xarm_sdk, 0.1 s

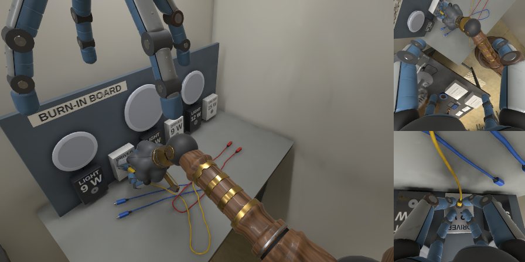R 862 199 66, 72 19 -67, 28 80 52, 27, tips 0 -23 179, 24 0 179, 0 24 179, -23 0 178. L 618 279 501, 0 0 -100, 0 -100 0, 195, tips 0 110 179, 110 0 179, 0 -110 179, -110 0 179. Camera 347 397 616, 57 -55 -60, -68 -73 2
right.set_servo_cartesian([861.8, 199.1, 66.0, 141.9, 31.7, 138.5])
right.set_gripper_position(119)
right.move_thumb(0.0, -23.5, 178.7)
right.move_index(24.3, 0.5, 178.6)
right.move_middle(-0.1, 23.6, 178.9)
right.move_ring(-22.7, -0.3, 177.9)
left.set_servo_cartesian([618.3, 279.5, 500.8, 179.9, 0.2, 0.1])
left.set_gripper_position(850)
left.move_thumb(0.0, 109.8, 178.8)
left.move_index(109.8, 0.0, 178.8)
left.move_middle(0.0, -109.9, 178.8)
left.move_ring(-109.8, 0.0, 178.8)

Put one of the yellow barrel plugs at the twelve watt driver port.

right.set_servo_cartesian([855.8, 198.5, 62.8, 141.9, 31.8, 138.6])
right.set_gripper_position(120)
right.move_thumb(0.0, -22.8, 178.8)
right.move_index(24.2, 0.3, 178.4)
right.move_middle(-0.1, 24.0, 179.1)
right.move_ring(-30.9, 2.3, 181.3)
left.set_servo_cartesian([618.4, 279.5, 500.8, 179.9, 0.1, 0.1])
